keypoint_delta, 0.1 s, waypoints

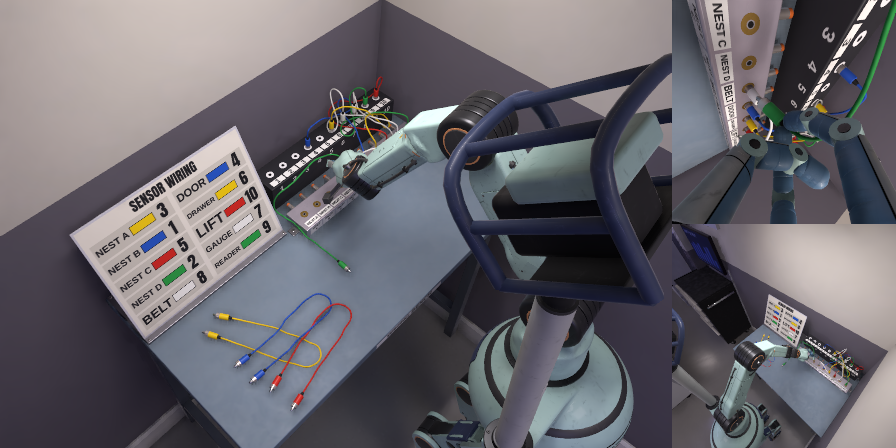R 28 1113 1012, -15 66 74, -29 -74 60, 14, tips 0 28 102, 9 3 143, -7 3 143. Base. Camera 1240, 0 80 60, 100 0 0

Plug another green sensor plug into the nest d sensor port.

R501530511476482511490501494t500500500i489500495m511499494 B500500500
